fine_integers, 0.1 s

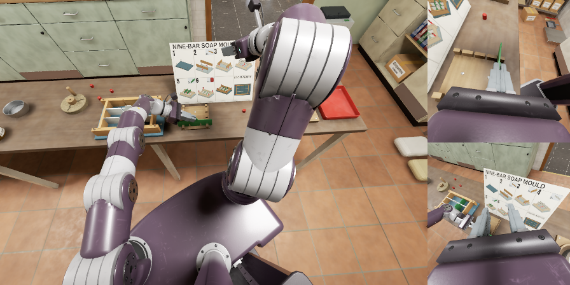R 435 -403 391, 82 6 -57, 8 -100 0, 40. L 470 -231 72, -42 -72 -55, -87 50 0, 3. Base. Camera -4 -38 770, 39 -26 -88, -56 -83 0
43526,-40305,39094,-27516,-1120,-14362,3980,47002,-23112,7225,11091,-19175,5911,307,0,0,0

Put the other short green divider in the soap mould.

43520,-40299,39095,-27515,-1118,-14360,3980,47016,-23134,7512,11087,-19179,5929,0,-1,-6,2
